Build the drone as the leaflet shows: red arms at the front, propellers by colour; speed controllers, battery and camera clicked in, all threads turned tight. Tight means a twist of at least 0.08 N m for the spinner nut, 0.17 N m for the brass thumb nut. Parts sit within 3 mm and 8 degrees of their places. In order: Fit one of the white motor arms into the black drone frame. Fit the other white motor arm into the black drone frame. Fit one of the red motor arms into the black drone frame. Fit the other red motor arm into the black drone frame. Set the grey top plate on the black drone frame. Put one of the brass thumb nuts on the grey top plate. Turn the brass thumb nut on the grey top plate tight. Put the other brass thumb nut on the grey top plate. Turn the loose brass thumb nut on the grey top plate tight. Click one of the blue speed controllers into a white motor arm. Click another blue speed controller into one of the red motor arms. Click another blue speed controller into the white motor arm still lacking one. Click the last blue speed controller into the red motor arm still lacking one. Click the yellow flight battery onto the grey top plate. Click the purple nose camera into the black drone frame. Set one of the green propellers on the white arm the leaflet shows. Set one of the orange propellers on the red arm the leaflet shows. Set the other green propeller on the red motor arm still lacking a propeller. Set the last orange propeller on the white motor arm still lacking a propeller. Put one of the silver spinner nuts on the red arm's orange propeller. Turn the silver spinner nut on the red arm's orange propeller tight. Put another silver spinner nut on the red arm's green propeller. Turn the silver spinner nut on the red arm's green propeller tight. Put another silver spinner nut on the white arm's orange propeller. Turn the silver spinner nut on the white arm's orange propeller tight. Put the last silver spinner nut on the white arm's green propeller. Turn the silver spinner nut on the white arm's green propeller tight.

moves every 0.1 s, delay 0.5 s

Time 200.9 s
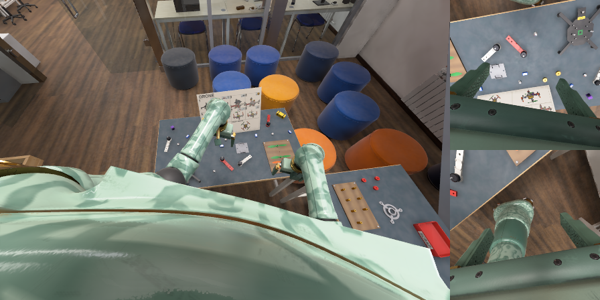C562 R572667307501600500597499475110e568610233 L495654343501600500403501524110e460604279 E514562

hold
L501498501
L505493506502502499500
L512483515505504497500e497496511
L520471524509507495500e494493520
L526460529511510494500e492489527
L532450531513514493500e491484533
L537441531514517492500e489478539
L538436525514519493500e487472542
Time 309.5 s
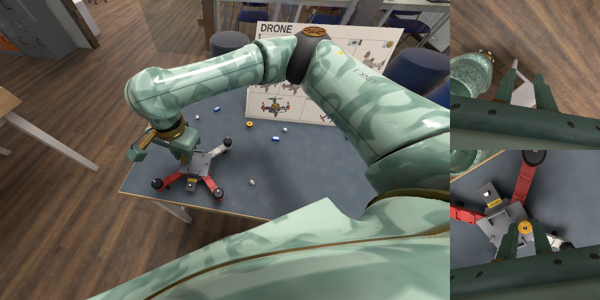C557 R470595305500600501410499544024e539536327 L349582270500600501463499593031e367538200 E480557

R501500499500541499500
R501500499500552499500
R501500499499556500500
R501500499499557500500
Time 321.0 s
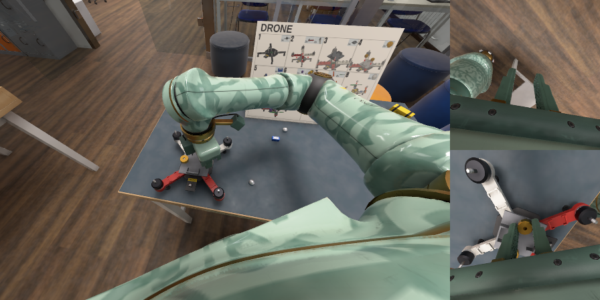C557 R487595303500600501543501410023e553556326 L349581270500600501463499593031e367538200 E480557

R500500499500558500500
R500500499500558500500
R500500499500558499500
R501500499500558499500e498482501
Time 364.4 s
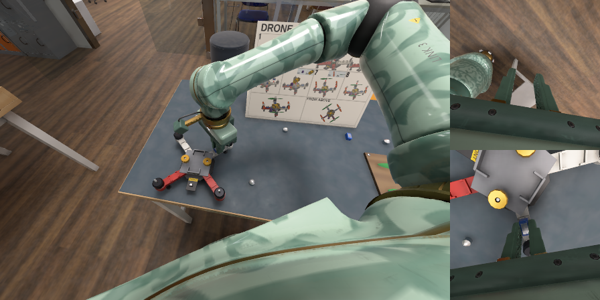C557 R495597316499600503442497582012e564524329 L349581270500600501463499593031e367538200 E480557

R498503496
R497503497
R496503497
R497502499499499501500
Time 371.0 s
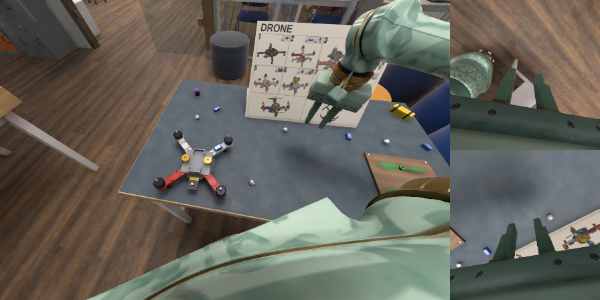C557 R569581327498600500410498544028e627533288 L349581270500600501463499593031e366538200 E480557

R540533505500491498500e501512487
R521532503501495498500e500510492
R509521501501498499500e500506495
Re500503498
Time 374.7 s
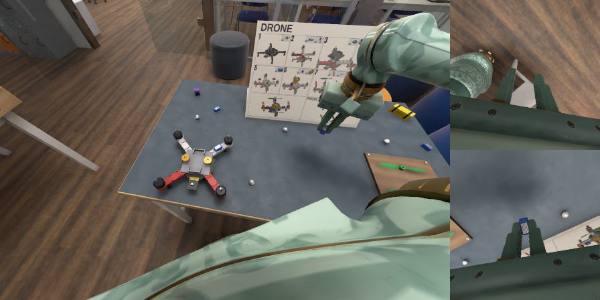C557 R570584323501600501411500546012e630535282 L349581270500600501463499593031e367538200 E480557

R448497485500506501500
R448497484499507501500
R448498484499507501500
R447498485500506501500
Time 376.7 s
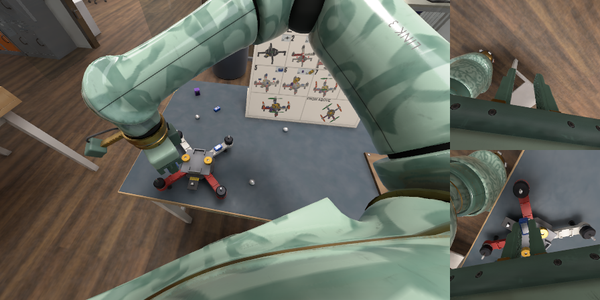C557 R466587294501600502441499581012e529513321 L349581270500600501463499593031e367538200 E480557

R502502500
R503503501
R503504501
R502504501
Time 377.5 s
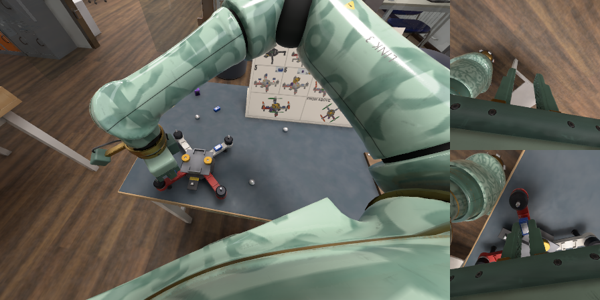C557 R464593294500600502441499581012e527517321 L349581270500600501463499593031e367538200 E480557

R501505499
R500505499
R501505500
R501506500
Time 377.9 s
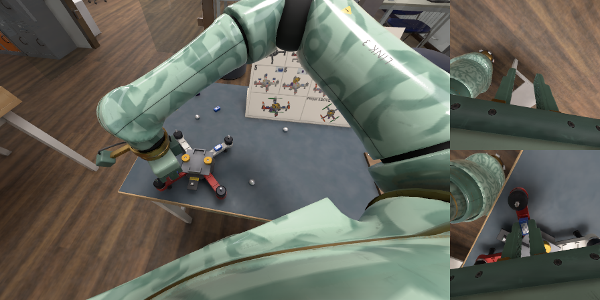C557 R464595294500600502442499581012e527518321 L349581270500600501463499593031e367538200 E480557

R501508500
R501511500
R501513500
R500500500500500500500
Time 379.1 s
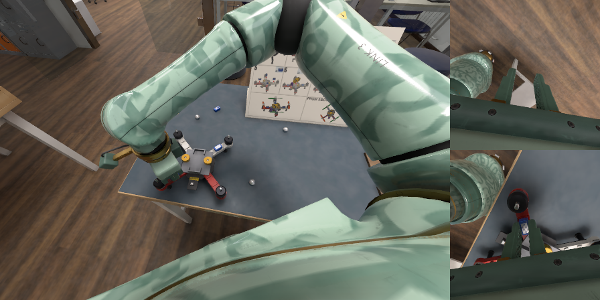C557 R464597294500600502442498581012e527519322 L349581270500600501463499593031e367538200 E480557

hold
hold
hold
R501499500
R501500500500500500512
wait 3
R500497501
R502484506
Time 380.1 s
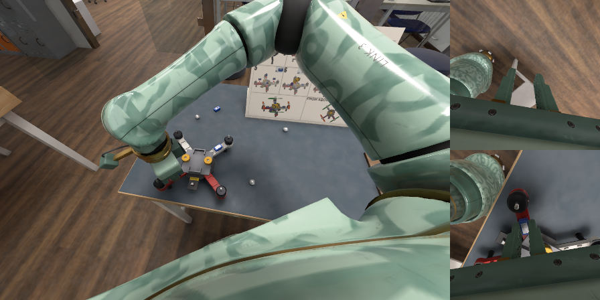C557 R465597294500600502441498581012e527519322 L349581270500600501463499593031e367538200 E480557

R506472515500500500504
R514473535500499500500
R520482555
R524491566500499500500
R525497568500498499500
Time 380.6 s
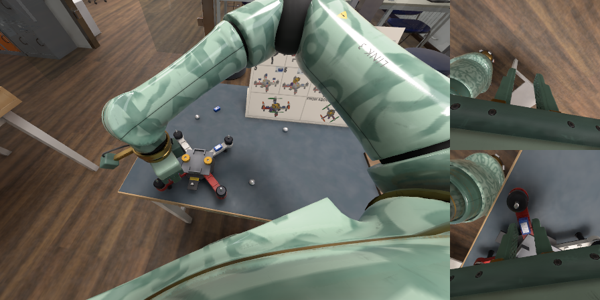C557 R465597294500600502441498581024e527519322 L349581270500600501463499593031e367538200 E480557

R525499567
R524500567501499500500
R524501568501499500500
R524502569501498500500
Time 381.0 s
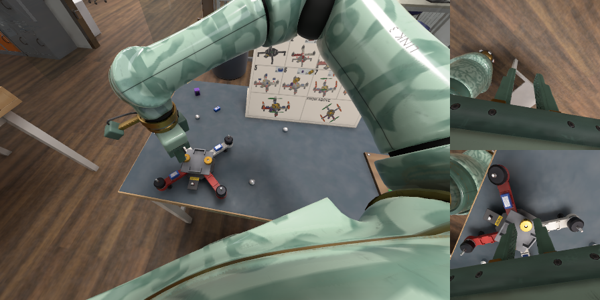C557 R470586308500600502441498581028e538515325 L349581270500600501463499593031e367538200 E480557

R524507566
R522514561501499500500
R516521545
R510524527501499499500
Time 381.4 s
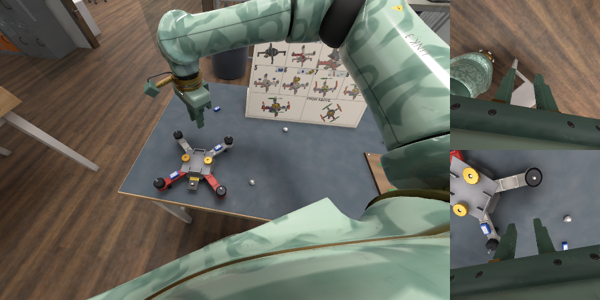C557 R480585336500600501439499579028e551520328 L349581270500600501463499593031e367538200 E480557

R504516512
R500506503
hold
hold
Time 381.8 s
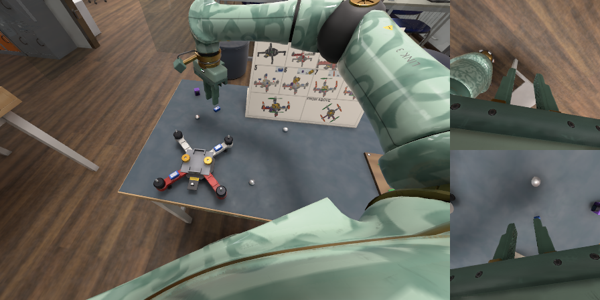C557 R490588364500600501437500578028e554528329 L349581270500600501463499593031e367538200 E480557

R499510499501500501500
R498520499
R498523499
R499519499e496507500
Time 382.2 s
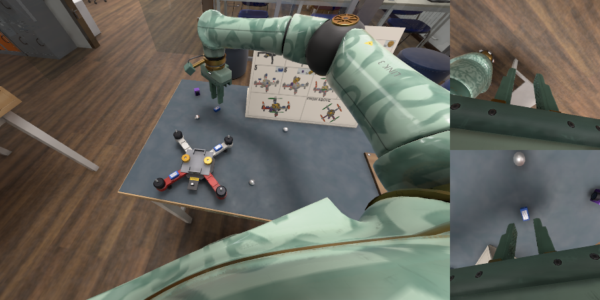C557 R493595371501600501437500577028e552533329 L349581270500600501463499593031e367538200 E480557

R500513500
R500509500
hold
hold
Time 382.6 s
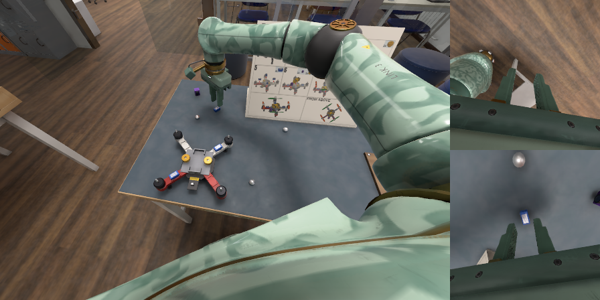C557 R493599371500600502437499577028e552535329 L349581270500600501463499593031e367538200 E480557

hold
R500499499500500500471
hold
hold
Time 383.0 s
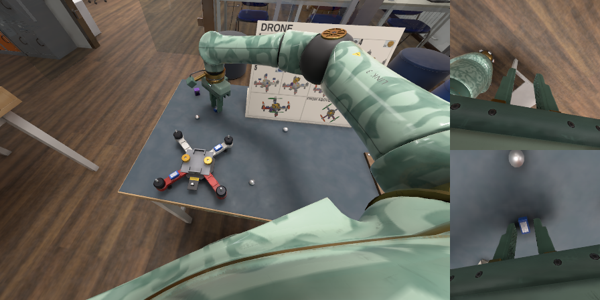C557 R492605371500600502437499577028e551538329 L349581270500600501463499593031e367538200 E480557

hold
R500492499500498500500
R499478497500494500500
R498470493500490500500
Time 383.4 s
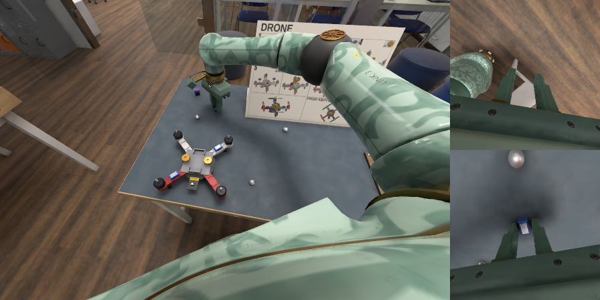C557 R492606371500600502437499577013e551538329 L349581270500600501463499593031e367538200 E480557

R496473488500485500500
R493480484500482500500
R492484481500482500500
R491487479500482500500
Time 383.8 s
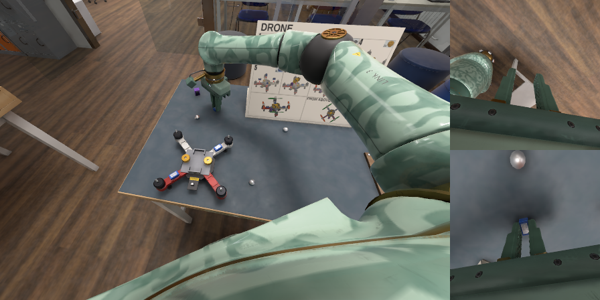C557 R492603371500600502435499576012e551538329 L349581270500600501463499593031e367538200 E480557

R491489478500481500500
R490491478500481500500
R490493478500481499500
R489494477499482500500
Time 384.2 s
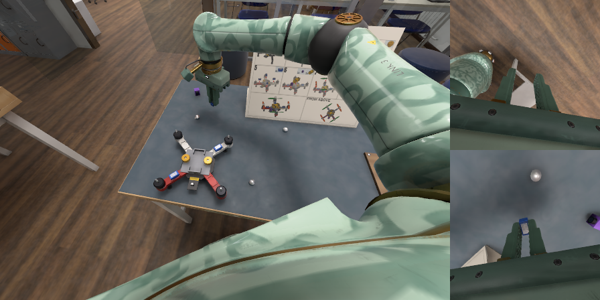C557 R490593365500600502420499560012e553533329 L349581270500600501463499593031e367538200 E480557

R489494477499482500500
R490495477500481500500
R490496477500481500500e495496499
R490497476500481500500
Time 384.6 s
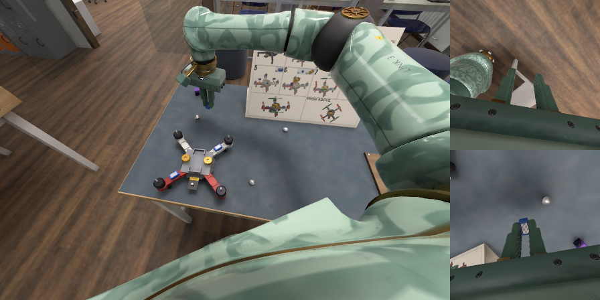C557 R486589356500600503407499536012e553531329 L349581270500600501463499593031e367538200 E480557

R490497476500482500500
R489498477500482500500
R489498477500481500500
R490499477500481500500
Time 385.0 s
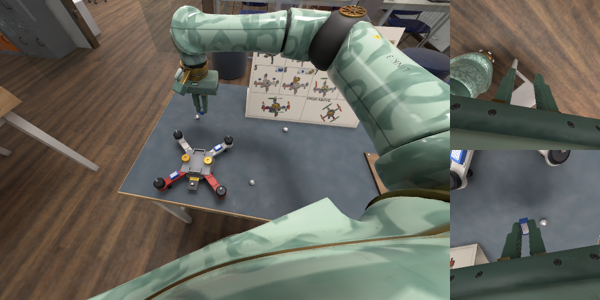C557 R481587347500600502400500509012e552530329 L349581270500600501463499593031e367538200 E480557

R490499476500482500500
R489500476499482500500
R489502476499481500500
R490507478500483500500
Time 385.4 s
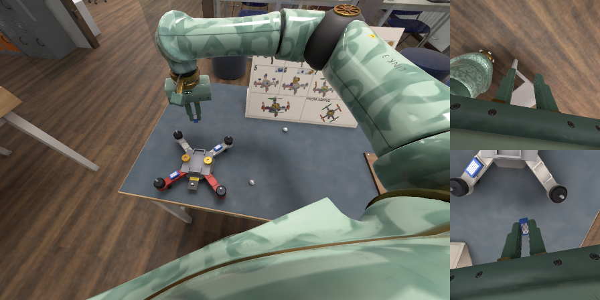C557 R476587337500600503402500482012e549530329 L349581270500600501463499593031e367538200 E480557

R491513480500487500500
R494513485500491500500
R497507493
hold
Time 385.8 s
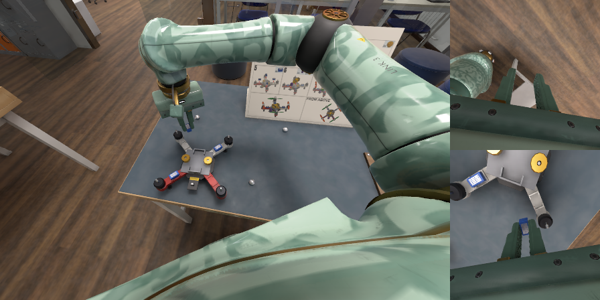C557 R471587327500600502411501455012e545531328 L349581270500600501463499593031e367538200 E480557

R501500500
R501500500
hold
hold
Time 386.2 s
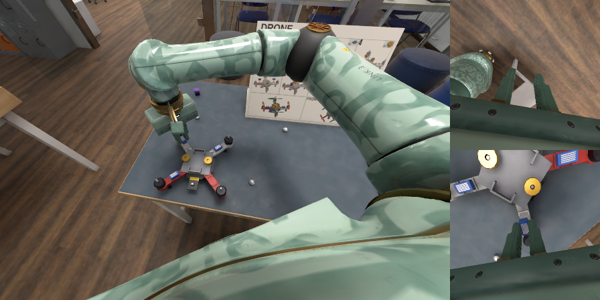C557 R468592320500600502420501440012e540535328 L349581270500600501463499593031e367538200 E480557

R501502500
R501504500
R501505500
R500505500500499500500
R500506500
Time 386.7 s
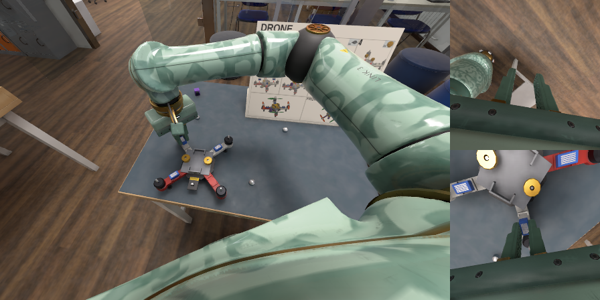C557 R468592320500600502420501440012e540536328 L349581270500600501463499593031e367538200 E480557

R500506500
R501505500
R501505500
R500505499
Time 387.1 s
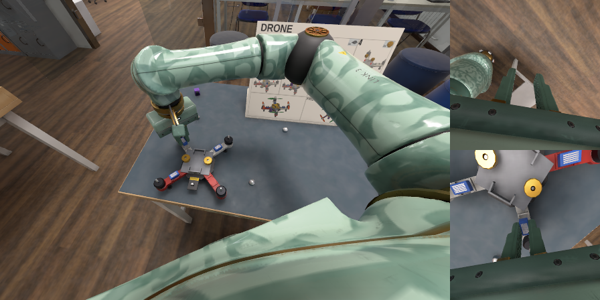C557 R468594320500600502420501440012e540537328 L349581270500600501463499593031e367538200 E480557

R500506500
R500506500
R501509500
R501511500
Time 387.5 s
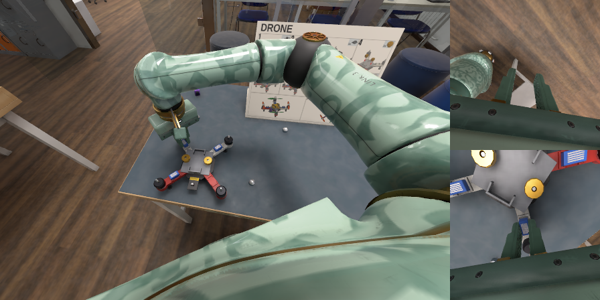C557 R468596320500600502420501440012e540539328 L349581270500600501463499593031e367538200 E480557

R501513500
R500515500
R500500501
hold
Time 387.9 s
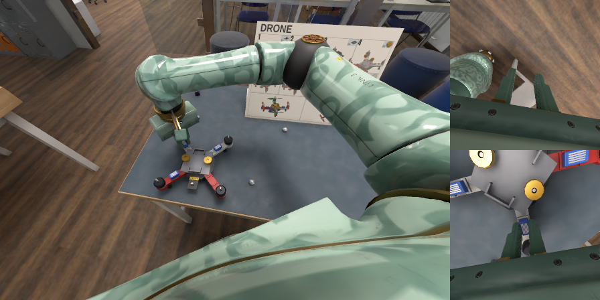C557 R468597321500600502420501440012e540540328 L349581270500600501463499593031e366538201 E480557

hold
hold
hold
hold
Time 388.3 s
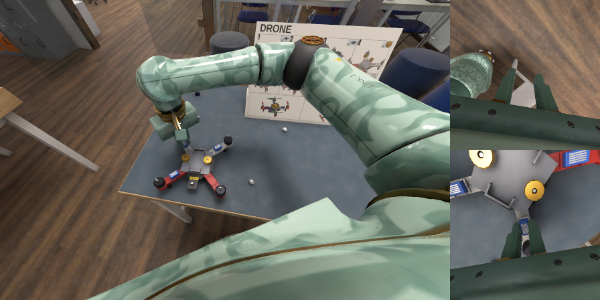C557 R468597321500600503420501440012e540540328 L349581270500600501463499593031e366538201 E480557

R501499499
hold
hold
hold
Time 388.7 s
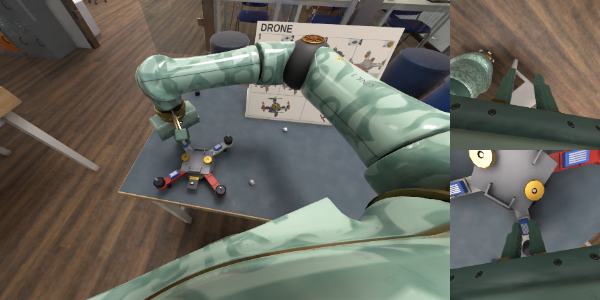C557 R468597321500600502420501440012e540540328 L349581270500600501463499593031e367538200 E480557

hold
hold
R501500499500500499512
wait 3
R500496500
R503482499500503500500
R510468499500508500504
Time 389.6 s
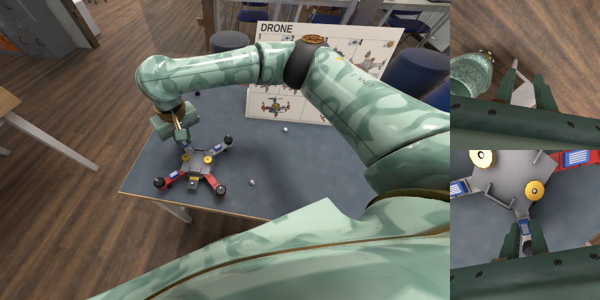C557 R468597320500600502420501440025e540539327 L349581270500600501463499593031e367538200 E480557

R529463500500517500500
R550468501500526500500
R564479501500532500500
R570490501499534500500
R571496501499534499500
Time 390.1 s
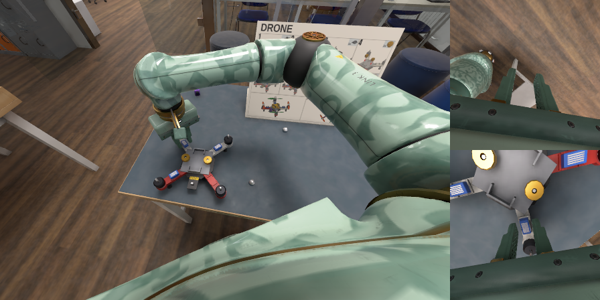C557 R469594320500600502419502441024e540537328 L349581270500600501463499593031e367538200 E480557

R571499500499534499500
R572500500500534499500
R573500500500533499500
R572499500499533499500
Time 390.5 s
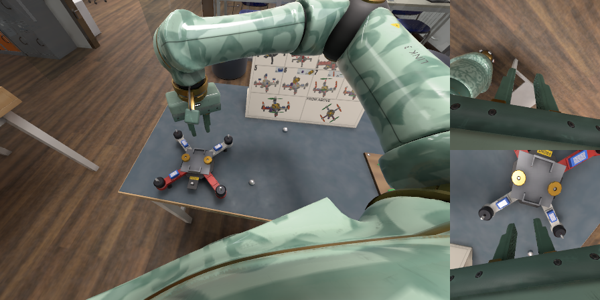C557 R486582321500600503404500471028e558525329 L349581270500600501463499593031e367538200 E480557

R571500500499534499500
R572500501499534499500
R572500501500533499500
R571500500500533498500
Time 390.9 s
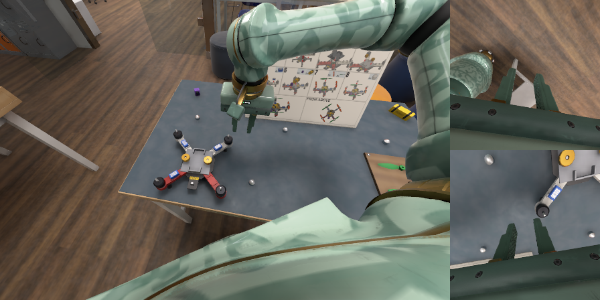C557 R516581321500600502402499520028e588521322 L349581270501600501463499593031e367538200 E480557

R571500500499534498500
R572500501499534499500
R572500501500534499500
R572500501500534499500e511522450
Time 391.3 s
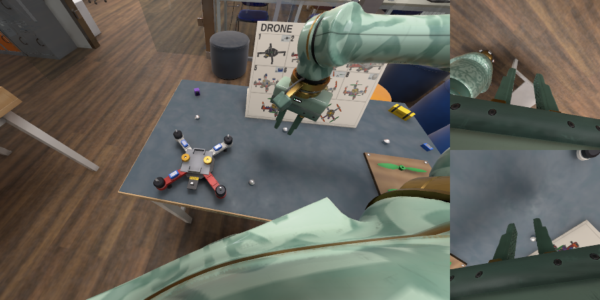C557 R546580321500600501423499564028e616526303 L349581270501600501463499593031e367538200 E480557

R572500501500534498500e506519459
R572500501500534498500e504512464
R573500501500534499500e502506471
R573500501500534499500e501504478
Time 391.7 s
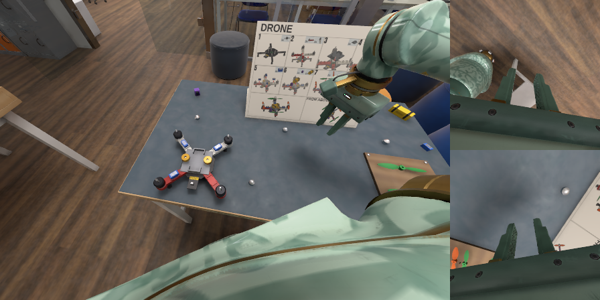C557 R575580321500600501461499592028e632537277 L349581270500600501463499593031e367538200 E480557

R573500501500533499500e500503487
R573500501500533498500e500501494 L500500500
R572500500500534498500e500499500
R573502500500534499500e500498507
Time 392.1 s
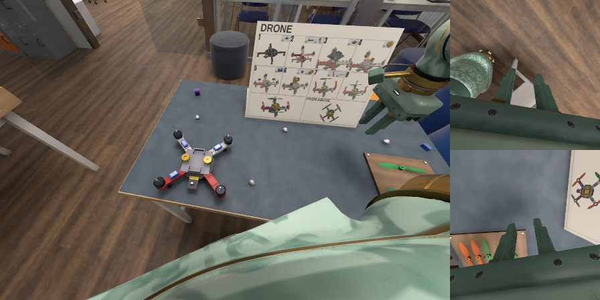C557 R605581322500600501509499600028e635545259 L349581270500600501463499593031e367538200 E480557

R572505500500534499500e500497515
R567515501500533498500e499500520
R558525501500531498500e498502521
R540531500500523498500
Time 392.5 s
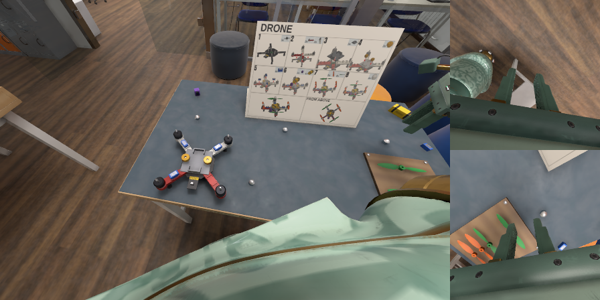C557 R634581322499600501554500584028e635546252 L349581270500600501463499593031e367538200 E480557

R522530499500514498500
R510519499
R504507499500502499500
hold
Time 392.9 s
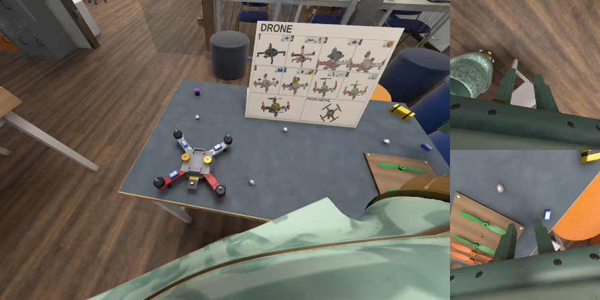C557 R663584322499600500587501549028e635545258 L349581270500600501463499593031e366538200 E480557

hold
E498501
E487505
E471510
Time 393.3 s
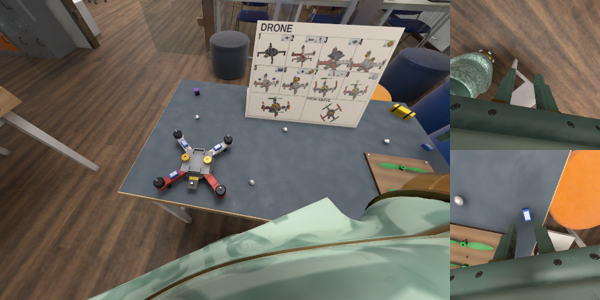C557 R674595322500600500596500527028e634546262 L349581270500600501463499593031e366538200 E480557

E462513
E470510
hold
hold
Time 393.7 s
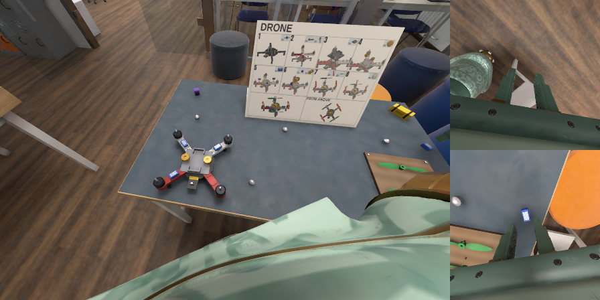C557 R674595323500600499596500527028e634546263 L349581269500600501462499593031e367538200 E480557

hold
hold
hold
hold
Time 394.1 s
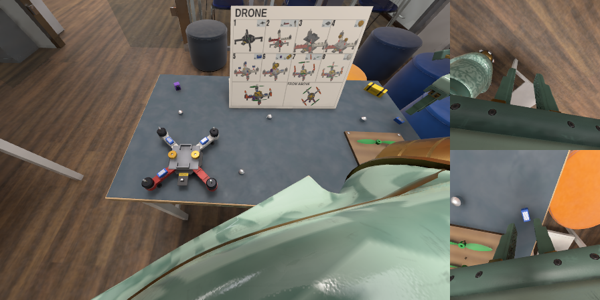C560 R661594346500600500592500540028e629545281 L345580250500600501451499587031e372537183 E472560

R501511500501500500500
R502521500
R502524500
R501521500
R500516500
R500510500e498506499
